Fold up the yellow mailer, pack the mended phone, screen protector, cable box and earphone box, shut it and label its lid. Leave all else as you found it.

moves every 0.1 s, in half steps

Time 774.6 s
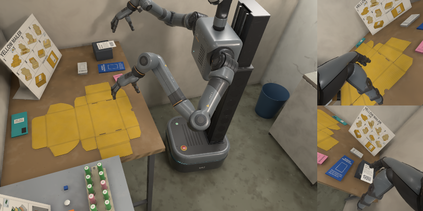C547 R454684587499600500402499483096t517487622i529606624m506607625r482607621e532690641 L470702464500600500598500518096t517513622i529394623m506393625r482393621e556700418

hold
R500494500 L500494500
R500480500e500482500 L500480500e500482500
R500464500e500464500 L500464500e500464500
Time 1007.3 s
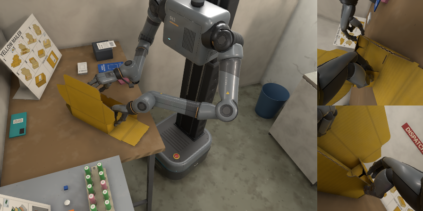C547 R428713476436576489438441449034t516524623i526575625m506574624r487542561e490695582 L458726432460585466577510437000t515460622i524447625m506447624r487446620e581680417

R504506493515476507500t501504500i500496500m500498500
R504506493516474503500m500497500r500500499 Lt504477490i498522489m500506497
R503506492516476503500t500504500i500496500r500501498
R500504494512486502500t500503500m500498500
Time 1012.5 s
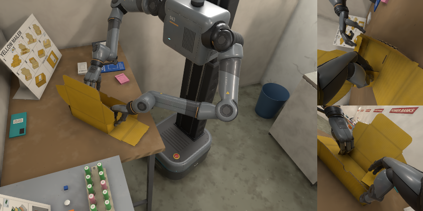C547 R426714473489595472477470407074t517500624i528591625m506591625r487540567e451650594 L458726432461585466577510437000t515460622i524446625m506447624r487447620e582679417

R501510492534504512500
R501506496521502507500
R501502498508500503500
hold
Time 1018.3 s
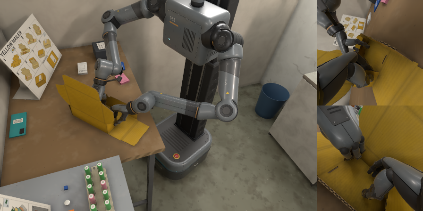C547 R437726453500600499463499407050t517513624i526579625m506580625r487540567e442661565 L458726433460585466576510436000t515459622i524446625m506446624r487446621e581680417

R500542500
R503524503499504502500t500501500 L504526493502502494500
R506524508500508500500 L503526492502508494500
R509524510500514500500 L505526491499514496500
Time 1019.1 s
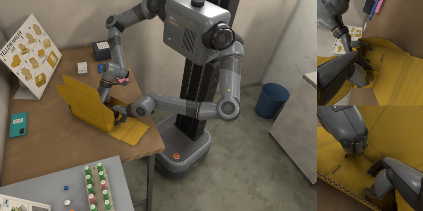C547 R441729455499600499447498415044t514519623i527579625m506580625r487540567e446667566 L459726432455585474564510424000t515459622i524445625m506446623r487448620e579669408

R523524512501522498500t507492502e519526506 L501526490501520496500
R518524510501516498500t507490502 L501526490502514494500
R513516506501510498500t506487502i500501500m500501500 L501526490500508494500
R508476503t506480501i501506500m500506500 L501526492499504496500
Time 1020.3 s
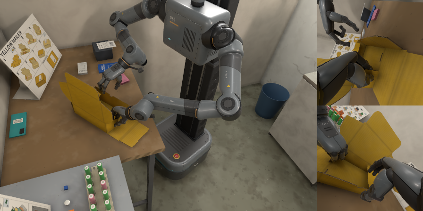C547 R448705474469595490426470440062t517507624i527585625m506586625r487540567e451667579 L459726432452585479554510417000t515458621i524444625m506446623r487448620e577662404

R490568547494514517500
R488552523497506509500
R494522506
R496506499
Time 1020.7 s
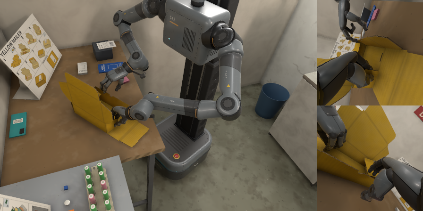C547 R447714481460591489426461446061t517507624i527585625m506586625r487540567e454668584 L459726432452585479554510417000t515458621i524444625m506446623r487448620e577662404

hold
hold
hold
R494502498
hold
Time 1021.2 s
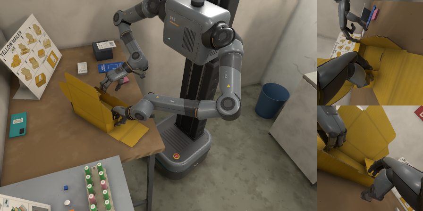C547 R446714481460591489426461446061t517507624i527585625m506586625r487540567e454668584 L459726432452585479554510417000t515458621i524444625m506446623r487448620e577662404

hold
hold
Re510510501
Re527526509
R497504497e542540514
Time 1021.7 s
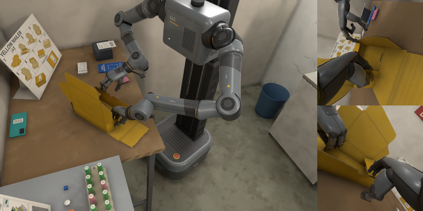C547 R447714481460591489426461446061t517507624i527585625m506586625r487540567e456671585 L459726432452585479554510417000t515458621i524444625m506446623r487448620e577662404

Re550544515
Re552542514
Re544532508
R496502499500502500500
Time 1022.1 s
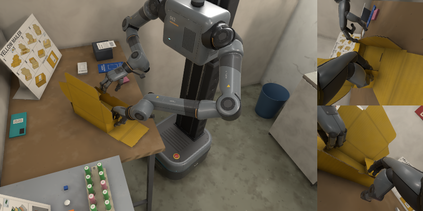C547 R447715481460591490426462445061t517507624i527585625m506586625r487540567e467679588 L459726432452585479554510417000t515458621i524444625m506446623r487448620e577662404

hold
hold
hold
R471504486503486499500
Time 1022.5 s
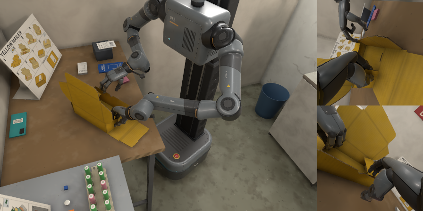C547 R446715481461591489426462445061t517507624i527585625m506586625r487540567e467680588 L459726432452585479554510417000t515458621i524444625m506446623r487448620e577662404

R444504477503474497500
R435506474504470495500
R439506475502472494500
R455502476501482496500
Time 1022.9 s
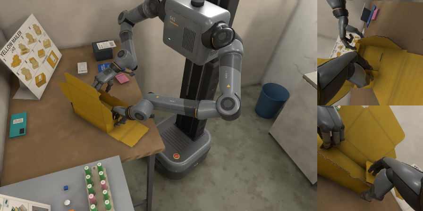C547 R434715476466593484437465430061t517507624i527585625m506586625r487540567e460671590 L459726432452585479554510417000t515458621i524444625m506446623r487448620e577662404

R472500476
R484502478
R487504481
R491504489
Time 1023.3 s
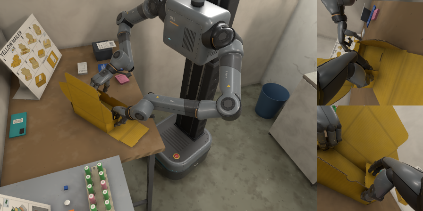C547 R431715472466593484438465429063t517506624i527585625m506586625r487540567e458671587 L459726432452585479554510417000t515458621i524444625m506446623r487448620e577662404

Rt500502500
hold
Rt500503500
R496504494503500499500
R491506490511502493500t501503500e482494479
R487508487521506488500t501503500e471494461
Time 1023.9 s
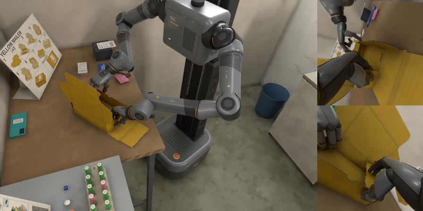C547 R431715472467593486438467429062t516507624i527585625m506586625r487540567e456671585 L459726432452585479554510417000t515458621i524444625m506446623r487448620e577662404

R487512487528506480500
R491516490530502474500
R492516491527500475500t500504500 L502518494
R494514492522500478500 L502512494
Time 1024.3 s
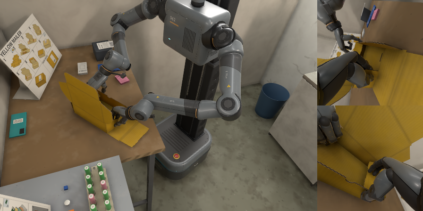C547 R430717470482598507432493427062t517506623i527585625m506585624r487540567e450669576 L459726431453586479554510417000t515458621i524444625m506446624r487448620e577662404

R495514496519500481500 L499512496
R497514497516498484500m500501501
R497514497515496486500t501505501m500501501
R496514499515498488500m500502501
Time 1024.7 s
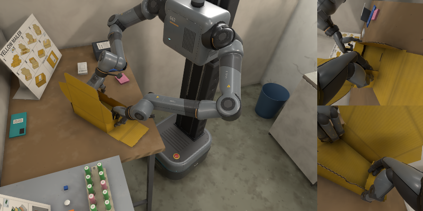C547 R430719470493598519434509425062t516507623i527585625m506585624r487540567e448668570 L459726431453586479555510417000t516458621i524444625m506446624r487448620e577662404

R496512499510500491500t502505500
Rt502505500
Rt501503500i500499500m500499500
Rt501506500i500497500m500497500r500500498
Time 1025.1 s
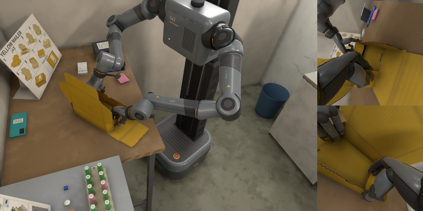C547 R430719470496597522435515426062t516507624i527585625m506585624r487540567e447668569 L459726431453586479555510417000t516458621i524444625m506446624r487448620e577662404

Ri500498500r500500497
R499508504501496503500t501504500i500500499m500499500r500500498
R500508506500490506500t501501500i500503500m500503500r500500501
R498508512500480506500t500495500i501507500m500508500r500500502
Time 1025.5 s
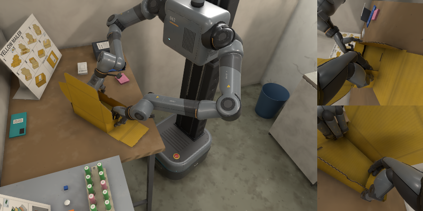C547 R430719471492597522439513422060t517508624i527585625m506584624r487540565e447667570 L459726431453586479555510417000t516458621i524444625m506446624r487448620e577662404

R496508518501472504500t500498500i500503500m500504500r500500502
R494506519501466504500t500493500i501506500m500509501
R492506518500464506500t500498500i500502500m500506501
R490506518497462508500t500495500i501505500m500510501e496462537
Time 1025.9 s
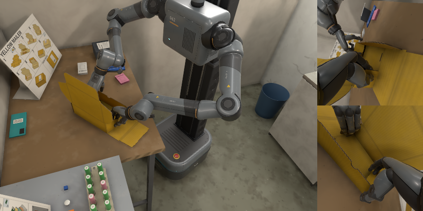C547 R429720474482597518461510409072t517503624i528591625m506592625r487540566e447663577 L459726431453586479555510417000t516458621i524444625m506446624r487448620e577662404

R488508517498458506500m500508500e495460532
R485506514499458504500t500497500m500507500
R483506511497458501500
R483506511496458499500m500501500
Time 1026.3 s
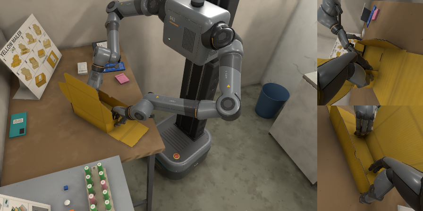C547 R426720477475596510491508401081t517499624i528594625m506600625r487540566e446654583 L459726431453586479555510417000t516458621i524444625m506446624r487448620e577661404

R482506511496458499500m500499500
R482504509498458499500m500497500
R481504506498458499500m500496500
R482504504497458497500m500496500
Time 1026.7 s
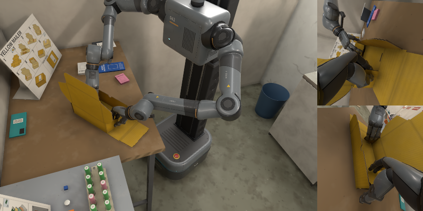C547 R422721478474596499523506403081t517499624i528594625m506598624r487540566e444645585 L459726431453586479555510417000t516458621i524444625m506446624r487448620e577662404

R480504504495458496500t500502500i500498500
R481502500495458496500t500503500m500498500
R482502496497458497500t500507501i500497501m500497501r500500498
R485502493497460497500
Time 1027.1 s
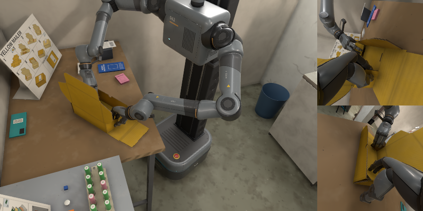C547 R419721478477597488552502415074t517504624i528592625m506596625r487540565e441641581 L459726431453586479555510417000t516458621i524444625m506446624r487448620e577662404

R488502492497462497500t500505500i500496500m500496500r500500498
R490502492497464497500r500501498
R492502493499468497500t500502500
R494500492498472499500t500503500i500496500m500497500
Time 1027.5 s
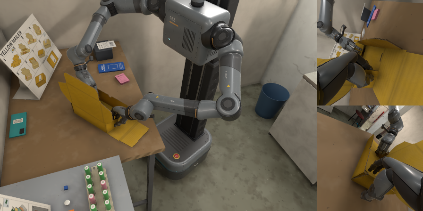C547 R418721476483597482571499429068t517507624i527590625m506593625r487541563e440644576 L459726431453586479555510417000t516458621i524444625m506446624r487448620e577662404

R494500492498476499500t500503500i500496500m500497500
R496502492501480498500t500503500i500496500m500497500
R498502493501484498500t500503500i500495500m500497500
R500500494500490500500t500503500m500497500
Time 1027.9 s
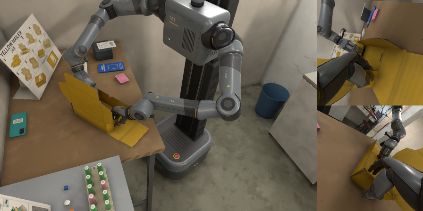C547 R418721475487597478581498442061t517511624i527587625m506590625r487541563e439647572 L459726431453586479555510417000t516458621i524444625m506446624r487448620e577662404

R502502494500494500500t500503500i500495500m500497500
R501502496t500503499i500495500m500497500
R501502496502496501500t500504499i500495500m500497500
R502502494t500504500i500495500m500496500
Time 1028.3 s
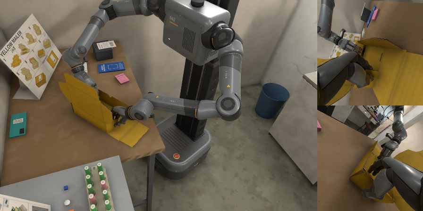C547 R419721474487597478584498445052t517515623i527583625m506585625r487541563e439648571 L459726431453586479555510417000t516458621i524444625m506446624r487448620e577661404

R504502495500500500500t500504500i500494500m500496500
R506504496497500501500t500504500i500494500m500496500
R505504497t500504499i500495499m500496499
R500504500499500502500t500504499i500495499m500496499
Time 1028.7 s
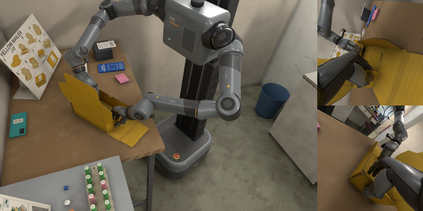C547 R420721473486596477584499445043t517519623i526577624m506580624r487541563e439648571 L459726431453586479555510417000t516458621i524444625m506446624r487448620e577661404

R497506501503502505500t500504500i500496500m500496500
R495506503t500505500i500495500m500497500
R493506502503502503500
R493506502503502503500i499494500m500498500
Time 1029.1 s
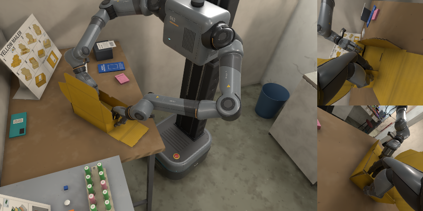C547 R419722474484596479583502444038t517523623i526577625m506577624r487541563e439647571 L459726431453586479555510417000t516458621i524444625m506446624r487448620e577662404

R493504502t501503500i499493500m500498500
Ri499493499m500498500
Rt500504499m500497500
Ri499493499
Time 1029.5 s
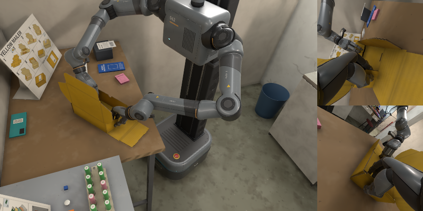C547 R419722474483596479583503444032t517525623i526575625m506574624r487541563e439647571 L459726431453586479555510417000t516458621i524444625m506446624r487448620e577661404

hold
R497504501501500503500m500499500
R498506499509500511500e495484496
R501510498514498522500
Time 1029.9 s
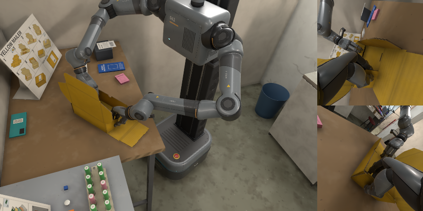C547 R419722474477596483582510444031t517526623i526574625m506572624r487541563e438646571 L459726431453586479555510417000t516458621i524444625m506446624r487448620e577661404

R501514498517498525500t501502500
R498516499516500522500r500500499
R497518501511500517500t501503500
R496520501506500508500
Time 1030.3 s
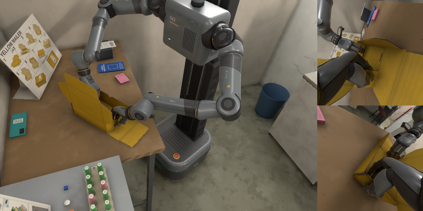C547 R419724474464593491580526446029t517526623i526571624m506572624r487541562e437644569 L459726431453586479554510417000t516458621i524444625m506446624r487447620e577661404

R495518503503500503500
hold
R492510504r500500499
hold
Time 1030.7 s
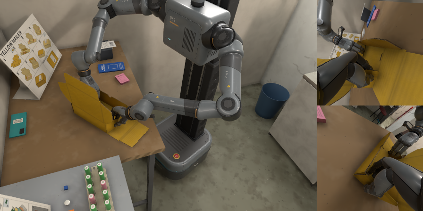C547 R418725474463593492580527446028t517527623i526571624m506572624r487541562e437645569 L459726431453586479555510417000t516458621i524444625m506446624r487447620e577662404

hold
Rt500501500
hold
hold
R491504501498502493500i500499500
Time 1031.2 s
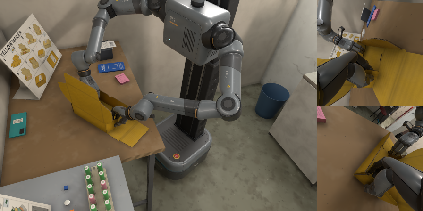C547 R418725474464593491580526446028t517527623i526571624m506572624r487541561e437645569 L459726431453586479555510417000t516458621i524444625m506446624r487447620e577661404

R489498502497504484500t500500499i500499500
R487496502496504482500t500499500i500501500m500501500
R487494500496502480500t500497500m500502500
R490496503500500475500 L501512496
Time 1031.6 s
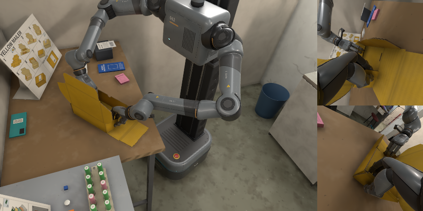C547 R417723475478597489581513443032t517526623i526575625m506574624r487541561e437645568 L459726431453586479554510417000t516458621i524445625m506446624r487447620e577662404

R492502506501498471500
R494508504503496473500
R494514504505498480500t499496501i500499500m500498501r500499506
R494518504504500489500i500497500r500499507
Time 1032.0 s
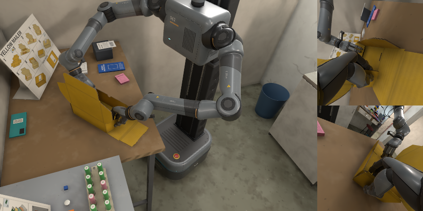C547 R418723475493599490584501445034t517523623i526575625m506574625r487541560e437648564 L459726431453586479554510417000t515458621i524445625m506446624r487447620e577661404

R494522504t500500501i500499500
Rt500504499i500498499m500499499
R495524503t501507499i500497500m500497499r500499505
Ri500497500r500500504
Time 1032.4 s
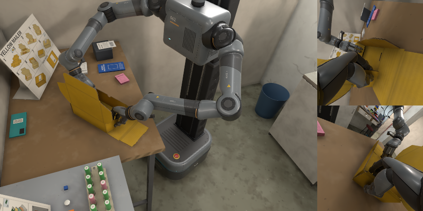C547 R418723475493599489584501445029t517527623i526573625m506572624r487541560e437648564 L459726431453586479554510417000t515458621i524445625m506446624r487447621e577661404

Rt500504499i500497500m500497499r500500503
Rt500504499i500497499m500497499
Rt500505499i500496499m500497499r500499503
R492518504t500506499m500497499
R492516506t500507499i500496500
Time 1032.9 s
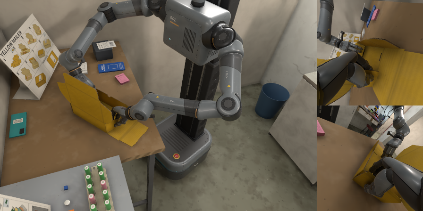C547 R418723475493599490584501446027t517528623i526571624m506571624r487542559e437648564 L459726431453586479554510417000t515458621i524445625m506446624r487447621e577661404

R492514506504502495500t501508498m500496499r500499503
R492512506t501509498i500495499
R492510506t501510498i500494499m500495499r500499502
R490508505t501511497i500494499m500495499 Lt504477489i499518492m500508496
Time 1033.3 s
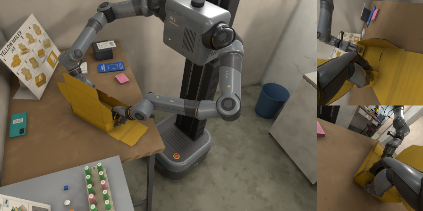C547 R417723475493599491584501446023t517529623i526569624m506568623r487542560e437648564 L459726431453586479554510417000t515458621i524445625m506446624r487447621e577661404

R490506505t501512497i499493499m500495499r500499501
R492504504t502514496m500494499
R494502504t502515496i499493499
R495498503t502516495i499493498m500493498r500499500
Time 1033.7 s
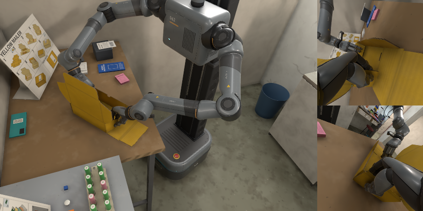C547 R417722476493599491584501445019t517531623i525567624m506567624r487542560e437648564 L459726431453586479554510417000t515458621i524445625m506446624r487446621e577661404

R495498503t502517495i499492498m500492498
R496496501t502517494i499491497m500492497
Rt502518494i499491498m500492497
R498498499t502519494i499491498m500491497r500500499
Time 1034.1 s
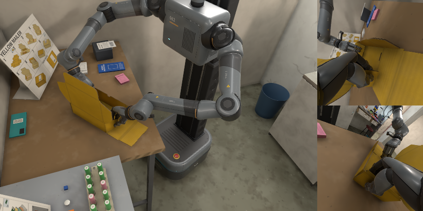C547 R416722476494599492584500445015t517533623i525565624m506565624r487542560e437648564 L459726431453586479554510417000t515459621i524445625m506446624r487446621e577661404

R498498499t503520493i499491498m500491497
Rt503521492i499490497m500490496
R499500497t503522492i499489497m500489496
Rt503523491i499488497r500500499
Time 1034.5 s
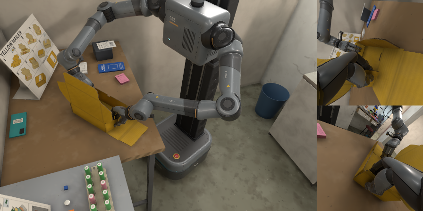C547 R416722476494599492584500445014t517534623i525565624m506564624r487543559e437648564 L459726431453586479554510417000t515459621i524445625m506446624r487447621e577661404

Rt503524490m500489495
hold
Rt504526489i499488496m500488495 L504512495
Rt503520493i499491497m500491497
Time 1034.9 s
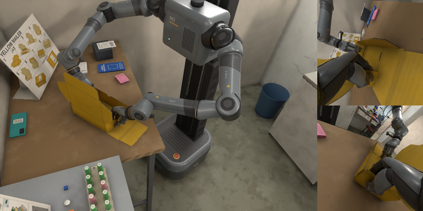C547 R416722476494599492584500445013t517534623i525564624m506564624r486543558e437648564 L459726431453586479554510417000t515459621i524445625m506446624r487446621e577661404

R496504494501498498500t501507498i500497499m500497499
R494508492t500499500i500501500m500501500
R496514492500498500500t500499500i500501500m500501500
R499518496t500499500i500502500m500502500
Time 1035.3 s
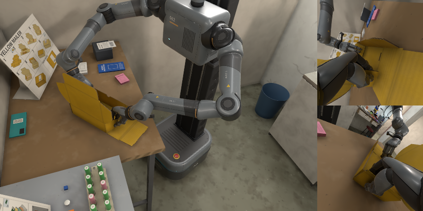C547 R416723475495599491584500446017t517532623i525566625m506565624r486543557e437649562 L459726431453586479554510417000t515459621i524445625m506446624r487446621e577661404

R500522500t500499500i500502500m500502500 Li499517492r500505497
R498526499t500498500i500503500m500503500r500500502
R497526501t500499499i500503500m500503500
R497526503t501500500i500497500m500498500r500497512
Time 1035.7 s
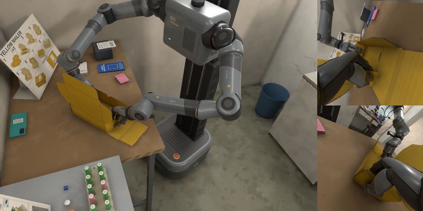C547 R416724474493599490585500447024t517528623i526569625m506569624r486543555e437649562 L459726431453586479554510417000t515459621i524445625m506446624r487446620e577661404

R496526505t500499500i500495500m500496500
Ri500499500
R496528507i500502500m500496500
R494528506i500499500m500501500e499502489
